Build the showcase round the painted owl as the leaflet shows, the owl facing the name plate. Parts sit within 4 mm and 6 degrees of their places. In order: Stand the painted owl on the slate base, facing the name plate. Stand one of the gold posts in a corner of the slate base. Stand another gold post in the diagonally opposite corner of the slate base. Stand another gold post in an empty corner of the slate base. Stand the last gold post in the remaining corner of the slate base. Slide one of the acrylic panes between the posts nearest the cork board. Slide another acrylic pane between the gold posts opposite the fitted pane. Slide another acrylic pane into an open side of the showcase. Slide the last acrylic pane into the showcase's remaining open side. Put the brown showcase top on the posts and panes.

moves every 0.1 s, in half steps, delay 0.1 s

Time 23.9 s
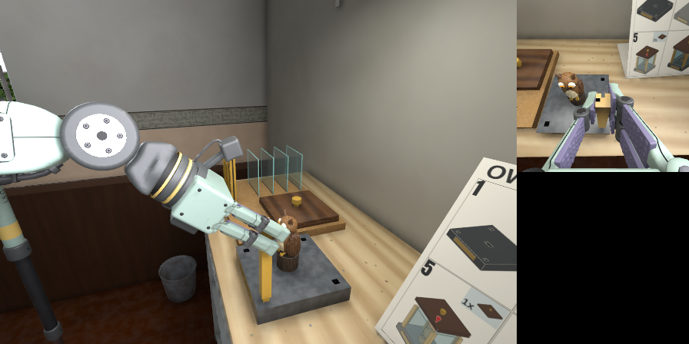C521 R503557333574564522529500404014e375510284

R500512500
R500510500
R500508500
hold
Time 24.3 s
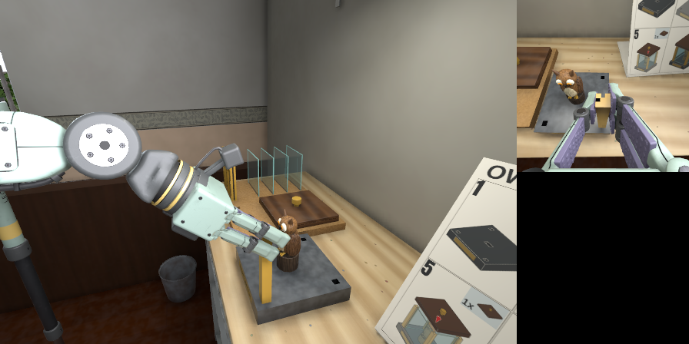C521 R503559333574564522529500404014e375511284

hold
R500500500
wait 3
R500500500500500500519
hold
hold
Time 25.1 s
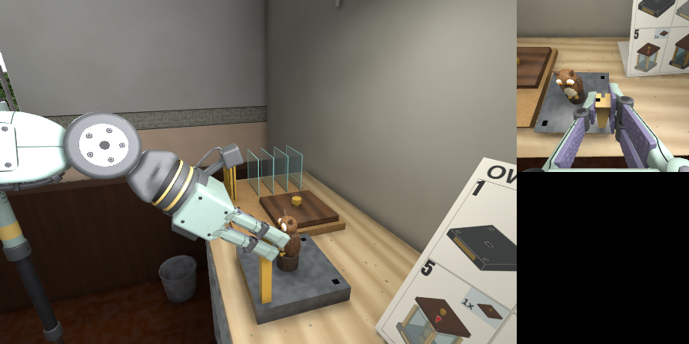C521 R503559333574564522529500404017e375511284

hold
hold
hold
hold
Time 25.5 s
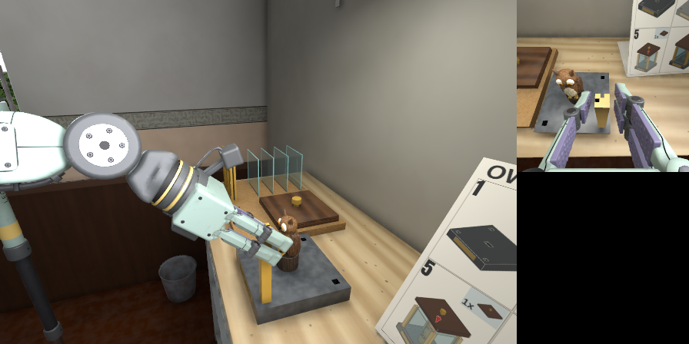C521 R503559333574564522529500404034e375511284

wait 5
R500490500
R500474500
R504446501
R509424508
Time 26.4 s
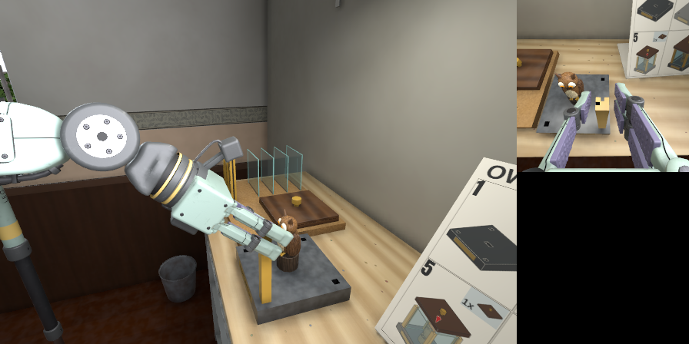C521 R503555333574564522529500404034e375510284

R512418530e523490507
R511428555e536496507
R505446580e545500509
R494464599e546492513
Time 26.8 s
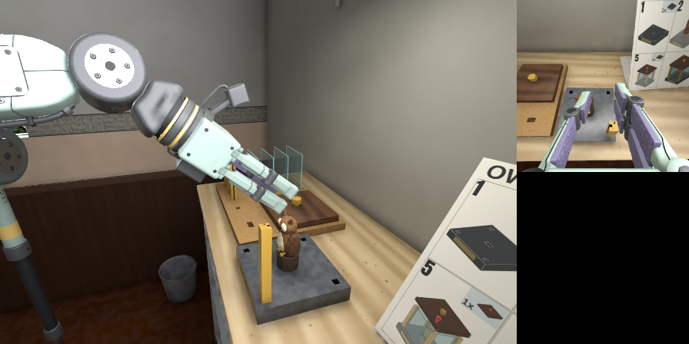C521 R505539341573564522529500404034e379507286

R482478609e550500513
R477484610e551498515
R472492608e557508515
R470494608e557498520
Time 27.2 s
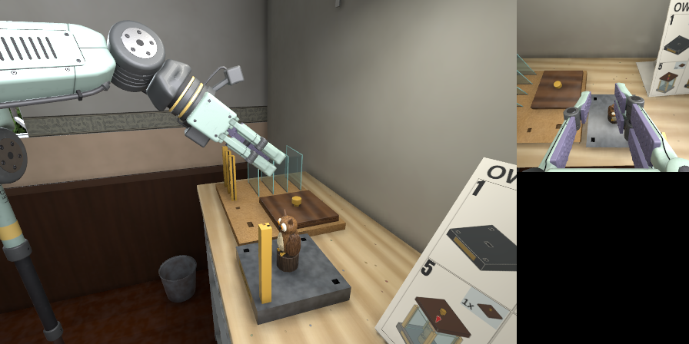C521 R502535363574564521528499404034e389506289

R464498610e563500526
R460500605500498500500e565500532
R456504605e562490537
R457506600e568494543
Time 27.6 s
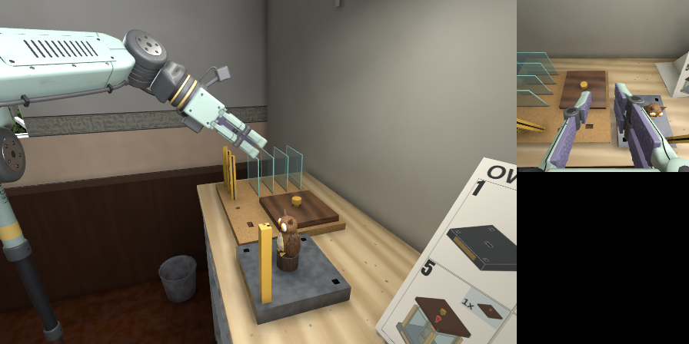C521 R495534386574564522529499404034e403506294

R454512605e579502550
R456520606e580498558
R462530605e588510571
R469536598e585514576
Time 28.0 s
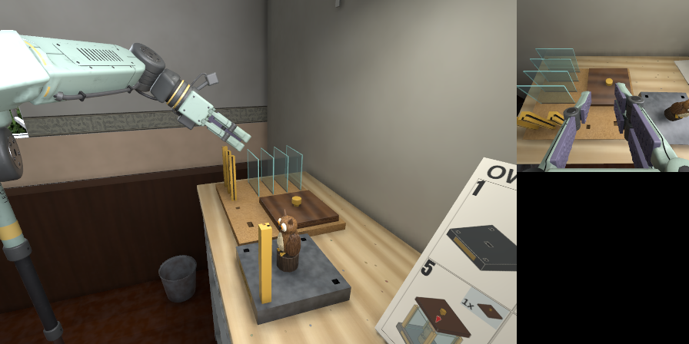C521 R485538410574564522529499404034e423505308

R476540594501498502500
R483540583
R489530558
R495522537
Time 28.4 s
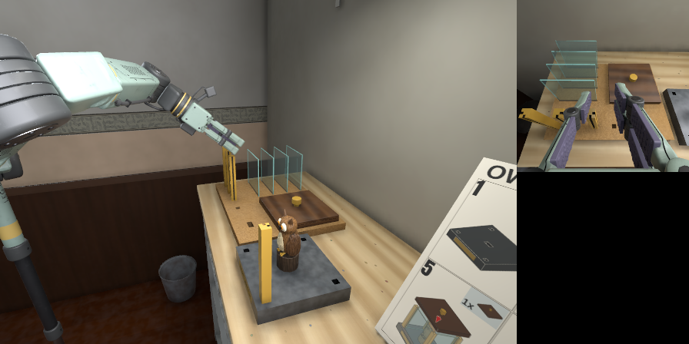C521 R481546427573564523530500405034e436506323

R499510517
hold
hold
hold
R500512500
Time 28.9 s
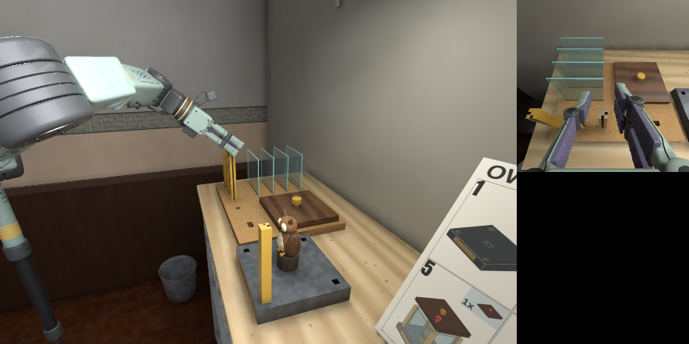C521 R481547429573564523530500405034e437506325

R500526500
R500548500
R500562500
R500556500
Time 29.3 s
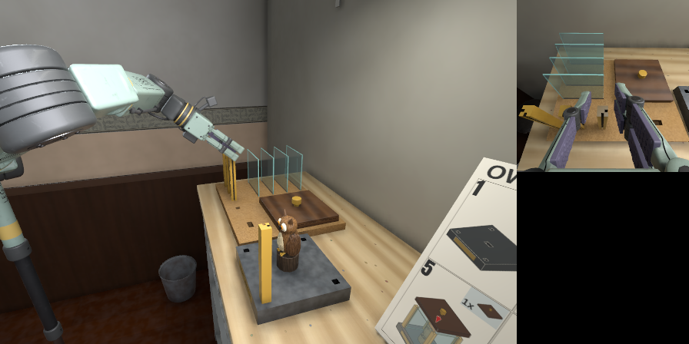C521 R481554429573565523530500405034e439510325

R500538500
R500518500
hold
hold
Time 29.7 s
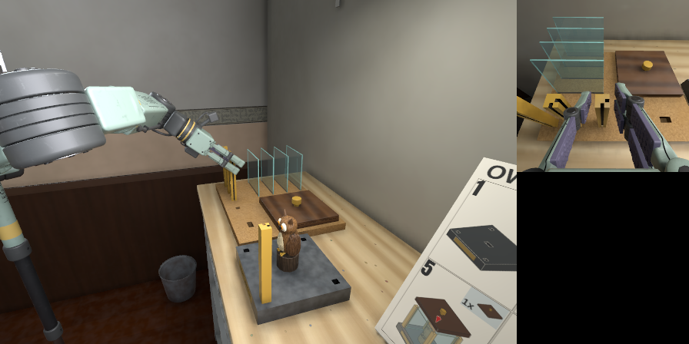C521 R481561429573564523530500405034e440513325

R500500500500500500473
hold
hold
hold
hold
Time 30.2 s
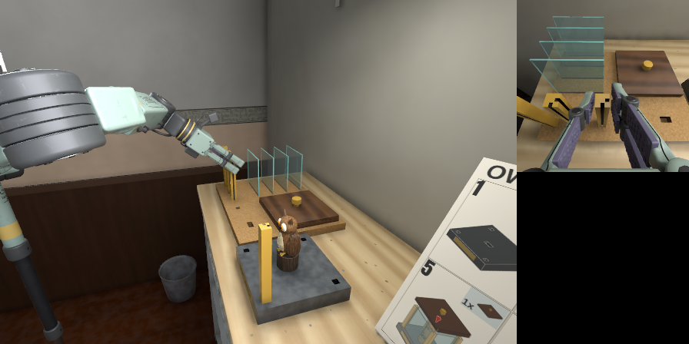C521 R481561429573564523530500405020e440513325

hold
hold
hold
hold
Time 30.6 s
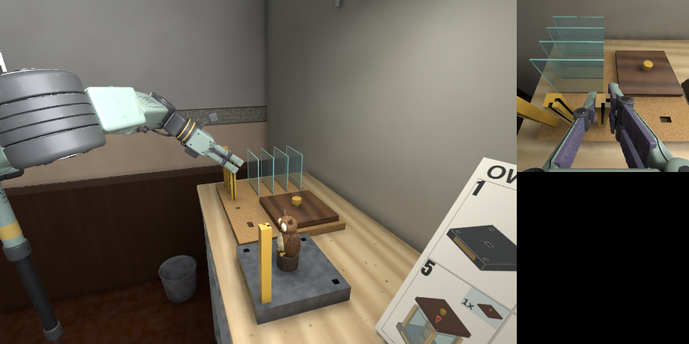C521 R481561429573564523530500405015e440513325

hold
R500488500
R500472500
R504454494
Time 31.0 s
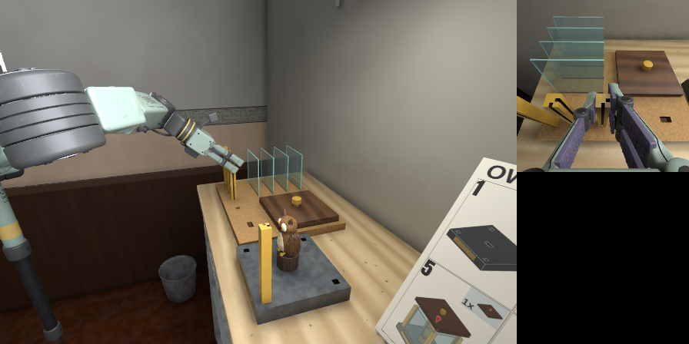C521 R481560429573564523530500405014e439512325

R513440483e477472480
R533438460e464476461
R549446438
R563460421
